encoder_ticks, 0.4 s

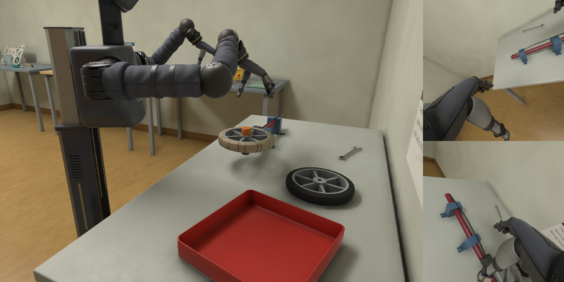R joints 91 16 -72 98 -124 100 -107, 555 7 214, 0 0 -100, 100 0 0, 96, tips 15 -12 123, 21 106 124, 4 106 125, -13 107 122, -28 104 102. L joints 6 81 35 126 86 -97 31, 392 398 265, 0 0 -100, -100 0 0, 96, tips 15 12 123, 21 -106 124, 4 -106 125, -13 -107 122, -28 -104 102. Torso joints 602. Base. Camera 356 -1095 434, 3 94 -35, 100 -3 0
3084,2231,1226,3163,642,3183,836,96,15,-12,123,21,106,124,4,106,125,-13,107,122,-28,104,102,2114,2975,2444,3478,3027,944,2398,96,15,12,123,21,-106,124,4,-106,125,-13,-107,122,-28,-104,102,602,0,0,2048

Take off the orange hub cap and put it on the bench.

3084,2231,1226,3164,642,3183,836,96,15,-12,123,21,106,124,4,106,125,-13,107,122,-28,104,102,2114,2974,2445,3480,3026,944,2399,96,15,12,123,21,-106,124,4,-106,125,-13,-107,122,-28,-104,102,602,0,0,1878
